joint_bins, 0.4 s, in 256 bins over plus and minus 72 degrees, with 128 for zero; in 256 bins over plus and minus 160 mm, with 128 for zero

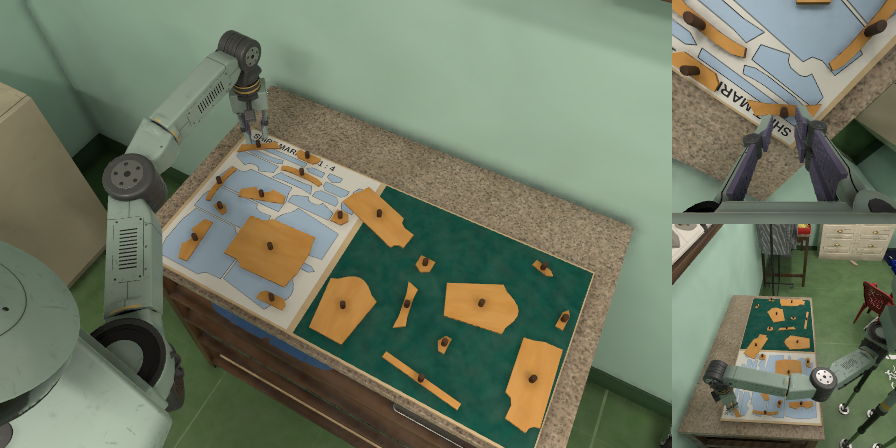R joints -52 99 88 49 84 98 138, 827 303 63, 0 0 -100, -70 72 0, 28. Torso joints 619. Base. Camera 209 -412 1042, 44 33 -84, 59 -81 -2

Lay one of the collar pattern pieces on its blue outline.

127 126 129 130 129 126 127 59 128 128 128 128
